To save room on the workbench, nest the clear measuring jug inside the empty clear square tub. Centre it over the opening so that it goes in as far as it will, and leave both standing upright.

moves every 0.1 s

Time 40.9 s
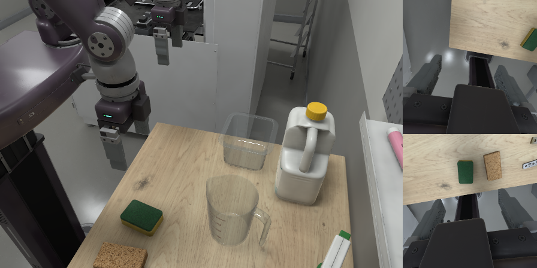C541 R467608362501600500472500404094e418501366 L481599442500600501472501404094e432493454

R498499500 L498499500500500500491
L503502493
R499499500 L510508481499500498491
L517514470498500497500
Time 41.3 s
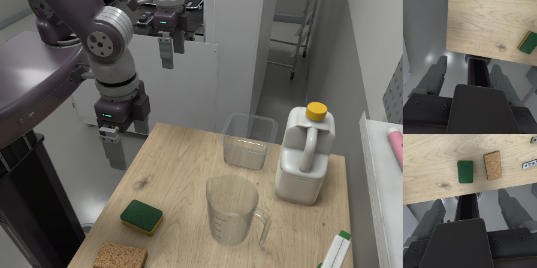C541 R467608362501600500472500404094e418500366 L484602437502600500472500404076e435494452

L523517461498500497490
L525519456497500497500
L525520455497500496491
L525519455497500496500
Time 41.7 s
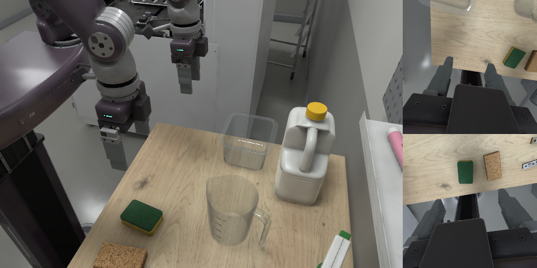C541 R467608362501600500472500404094e418500366 L496610418506600497472499404057e447502442

L525519455497500496491
L525519455496500496500
L525519455496500496500
L526520455497500496500
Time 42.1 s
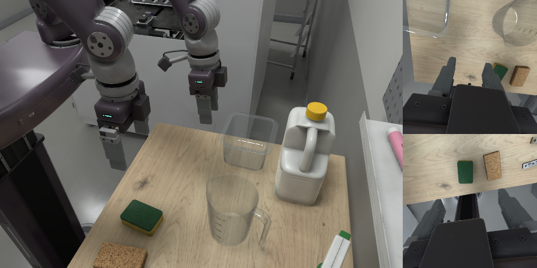C541 R467608362501600500472500404094e418500366 L508619398510599494472497404048e456513430

L526521456497500496500
L524524458496500496500
L523529462496501495500
L518530472497501495500
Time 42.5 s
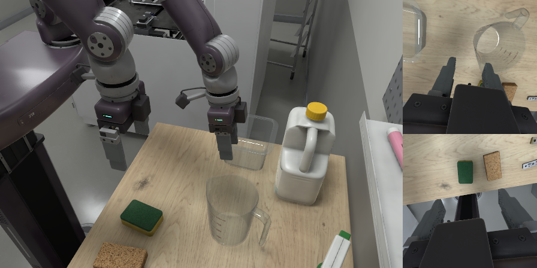C541 R467608361501600500472500404094e418500366 L519631381515598490471495404048e464530419

L512527484497500496500
L506517493
L502506498
hold
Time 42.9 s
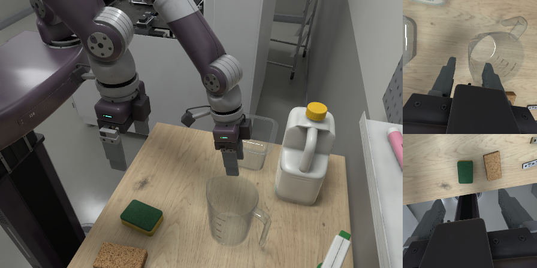C541 R467608361501600500472500404094e418500366 L521638377518598488472494404048e467538416

L499499501
hold
hold
L499499501
L499498502
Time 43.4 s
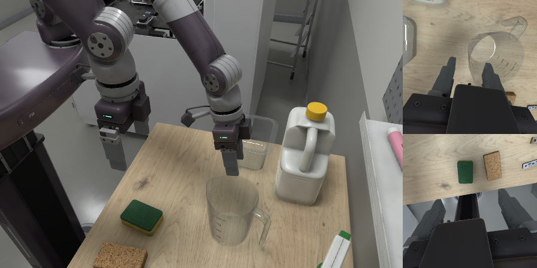C541 R467608361501600500472500404094e418500366 L521638377518598488471494404048e467538416

hold
hold
L499501500
L501510498
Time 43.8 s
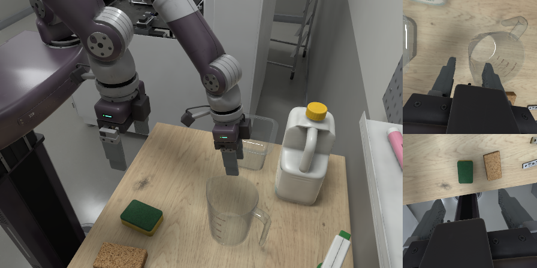C541 R467608362501600500472500404094e418500366 L521638377518598488472494404048e467538416

L504519496
L505525496
L504526497
L503522498
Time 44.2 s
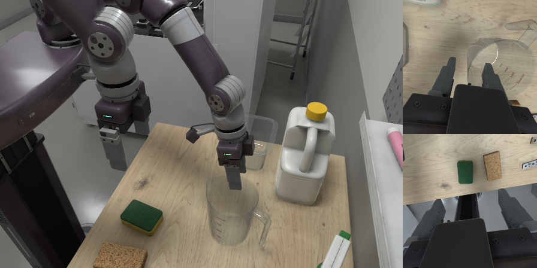C541 R467608361501600500472500404094e418500366 L524650376517598488472494404048e469547414

L502515499
L500507500
hold
hold
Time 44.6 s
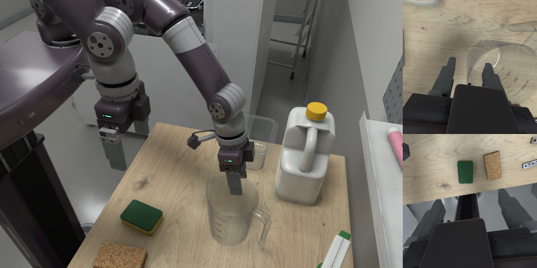C541 R467608361501600500472500404094e418500366 L524653375518598488472494404048e470552413

L499499501499500500460
L499499501500500500460
L499499501500500500460
L499499500500500500485
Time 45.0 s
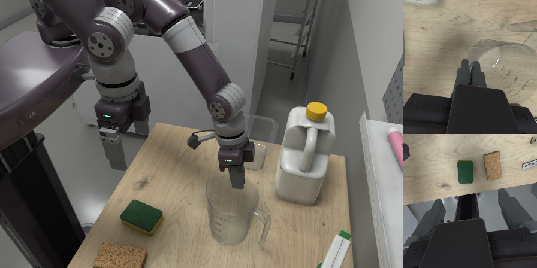C541 R467608361501600500472500404094e418500366 L524653375518598488471493404007e470551414

hold
L499499501
L499498501
L499489501
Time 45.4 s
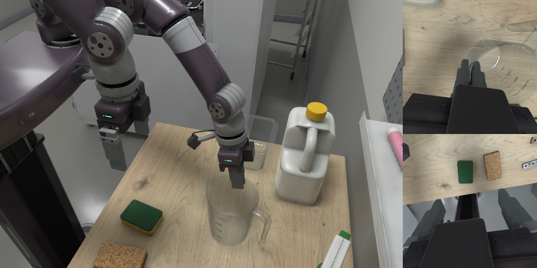C541 R467608361501600500472500404094e418500366 L524652375518598488472494404007e470552414

L499477501
L499465501
L498455501
L498449503499498500500
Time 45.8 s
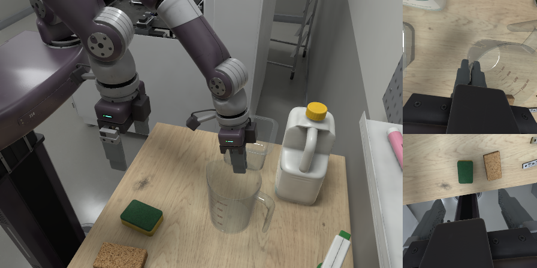C541 R467608361501600500472500404094e418500366 L524636376518598488472493404007e468541415

L498450508500495500500
L498461522500491500500
L498473537500489500500
L497485547500489501500
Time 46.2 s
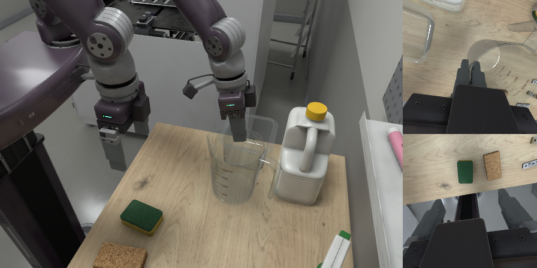C541 R467608361501600500472500404094e418500366 L523621387520597490485493401007e463526422

L496495552500489501500
L498499553500489500500
L500499553501489500500
L502499553501489501500
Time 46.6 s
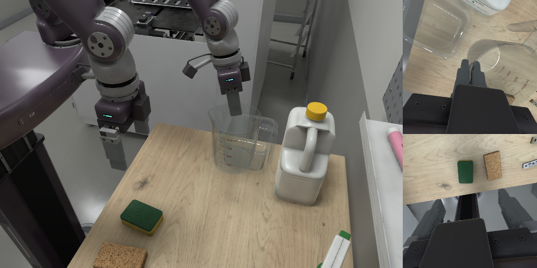C541 R467608362501600500472500404094e418500366 L523621410521598494501493400007e463518433

L504499552500490500500
L506500552500490500500
L508499551500489500500
L513499549500489500500
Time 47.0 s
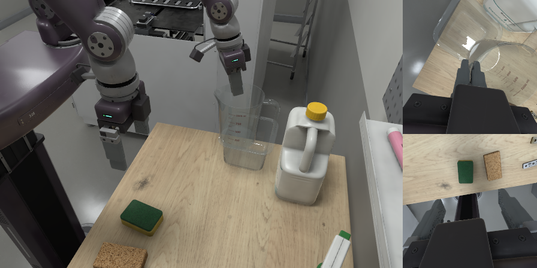C541 R467608362501600500472500404094e418500366 L527621432522598496517493402007e464516444

L518500543501489500500
L521501530501491500500
L519500516500494499500
L512499506500497499500
